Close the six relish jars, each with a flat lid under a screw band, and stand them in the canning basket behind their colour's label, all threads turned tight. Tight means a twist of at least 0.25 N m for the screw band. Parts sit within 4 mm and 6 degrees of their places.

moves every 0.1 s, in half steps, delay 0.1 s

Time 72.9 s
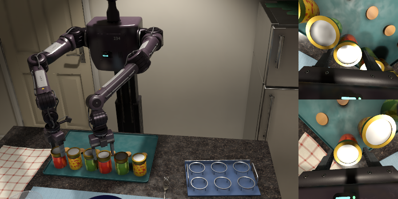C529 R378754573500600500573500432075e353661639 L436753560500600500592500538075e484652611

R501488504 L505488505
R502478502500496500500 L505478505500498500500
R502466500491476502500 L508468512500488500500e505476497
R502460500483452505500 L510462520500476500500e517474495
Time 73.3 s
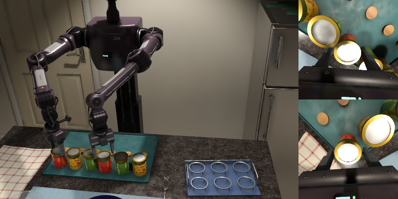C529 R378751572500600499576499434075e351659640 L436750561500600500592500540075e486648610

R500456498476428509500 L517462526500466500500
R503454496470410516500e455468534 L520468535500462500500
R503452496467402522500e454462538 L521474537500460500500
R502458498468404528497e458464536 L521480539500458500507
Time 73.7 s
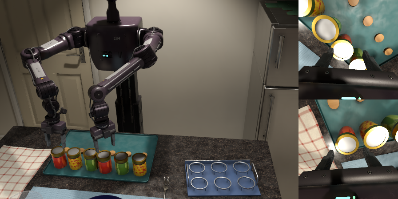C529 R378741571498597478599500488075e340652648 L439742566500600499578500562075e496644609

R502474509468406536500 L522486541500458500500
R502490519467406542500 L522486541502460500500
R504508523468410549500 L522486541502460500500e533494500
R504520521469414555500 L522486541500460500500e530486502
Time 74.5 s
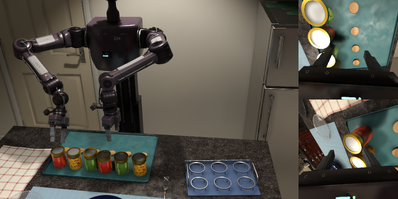C529 R378743577495572431515569571072e329648662 L448737583500600499527501596082e513639609

R503522517474444568500e524496464 L520490535502466500500
R501518515478456561500e518520473 L516490530502470500500e516494503
R504516511479462555500e505552493 L515492527500472500500e509484504
R503516515480464557500e504568499 L515492527500474500500e511488504
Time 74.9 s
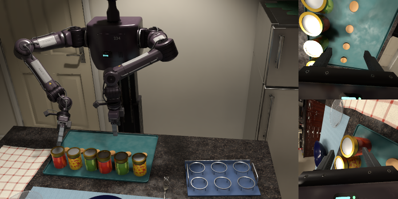C529 R378748580493555417454572552072e332652658 L452735590500600500501500600082e518637611

R501514516479466563500e513576495 L516492532500472500500
R503516517478466567500e522578490 L516490530500470500500
R503516515477468575500e531582490 L516492530500468500500
R505514513473470582500e539586489 L517492528500466500500e511488506
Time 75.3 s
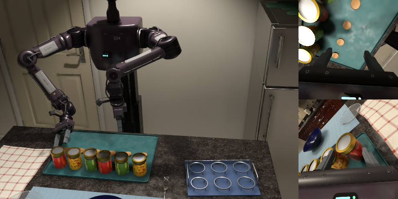C529 R378752584492539408414545526072e335668657 L455733596500600499479501598082e522636612

R508512512478476571500e533578498 L515492525502472500500e507480505
R506508509484484552500e520562514 L512492521502480500500
R503504507490492531500e509540516 L505496513500488500500
L503498507
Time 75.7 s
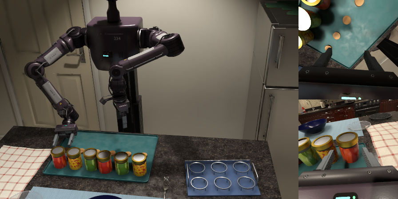C529 R378755586492522403400502508072e340681659 L458731600500600500461500592082e525634613

R502498500498500502500
R502498500
hold
hold
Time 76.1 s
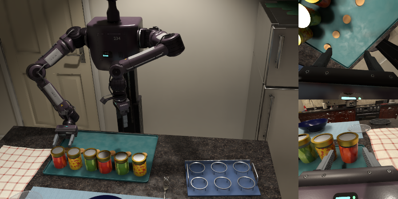C529 R378755586492521402400500508072e340682659 L458731601500600500460500592082e525634613

hold
L500500502
hold
hold
R502500498
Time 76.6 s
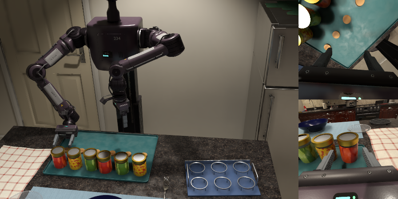C529 R378755586492521402400500508072e340682659 L457732600500600500460500592082e524634613

R501512484e504508503 L502498502
R500524469e506520509
R498528459e507526514
R497524455e507526514
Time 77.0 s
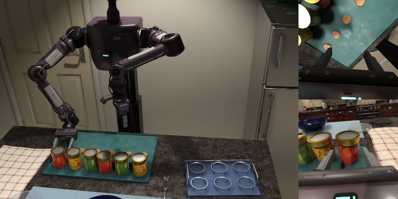C529 R378760580492521402400500508072e341686661 L457731601500600500460500592082e524634613

R496514456e506520509
R499506463e505514507
R502502472e505512505
R500500482e504508503
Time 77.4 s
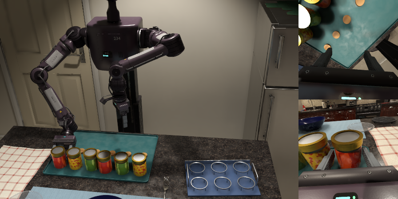C529 R377762571492521402400500508072e342689663 L457731600500600500460500592082e524634613

Re502504500
R500498500
hold
hold
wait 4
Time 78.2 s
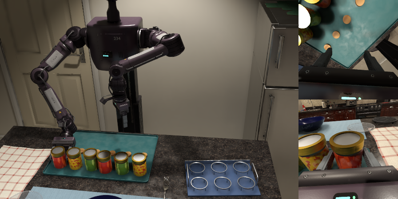C529 R377763569492521403400500508072e342690663 L457731600500600500460500592082e524634613

R502498500500500500478
hold
hold
hold
R502498502
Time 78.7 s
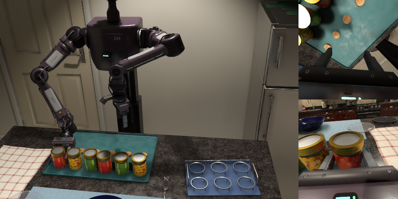C529 R377763569492521403400500508063e342690663 L457731600500600500460500592082e524634613

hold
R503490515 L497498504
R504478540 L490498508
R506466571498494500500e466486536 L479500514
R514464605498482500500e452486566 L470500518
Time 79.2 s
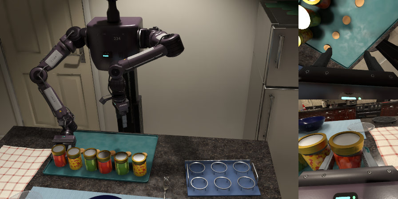C529 R378760575493522403400500507063e338688667 L456732601500600500460500592082e522634612

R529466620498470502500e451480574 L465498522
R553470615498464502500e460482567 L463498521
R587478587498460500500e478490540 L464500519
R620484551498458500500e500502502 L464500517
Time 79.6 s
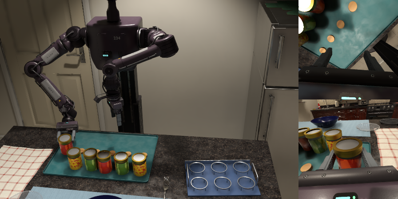C529 R386754599515522403401500485064e329684681 L447732605501600500460500592082e514635610

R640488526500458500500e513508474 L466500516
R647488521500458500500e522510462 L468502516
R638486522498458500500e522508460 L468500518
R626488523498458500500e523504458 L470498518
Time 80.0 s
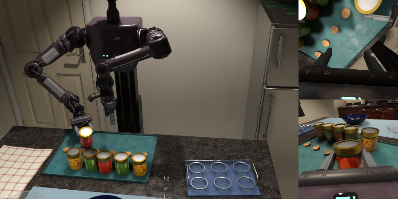C529 R415751605544521413411500455062e333686675 L439732608500600500460500592082e506635609

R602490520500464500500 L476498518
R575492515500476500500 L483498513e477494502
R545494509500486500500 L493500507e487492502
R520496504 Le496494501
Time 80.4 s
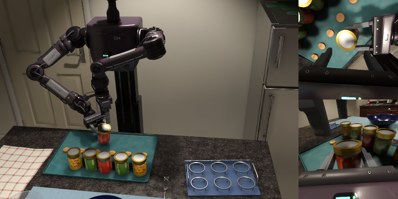C529 R435750609562521425423500436062e336687669 L434732611501600500460500592082e502634610

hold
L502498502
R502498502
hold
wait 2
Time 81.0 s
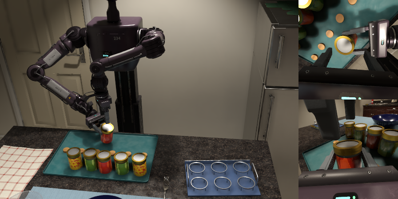C529 R436750609563521425424500435062e336687669 L434732611500600500460500592082e502634610

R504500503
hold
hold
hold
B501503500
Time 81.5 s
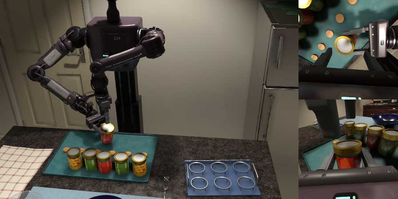C529 R436750609563521425424500435062e337687669 L434732611500600500460500592082e502634610

B503511500
B505522500
B507533501
B510543501
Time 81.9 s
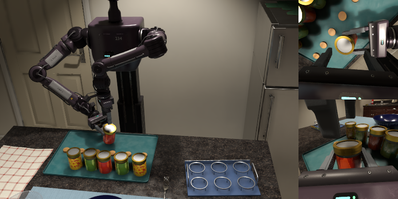C529 R443750606563521425424500435062e345687665 L441732608501600500460500592082e511634606

R511496498 B512551501
B513557501
B514560501
B514560500
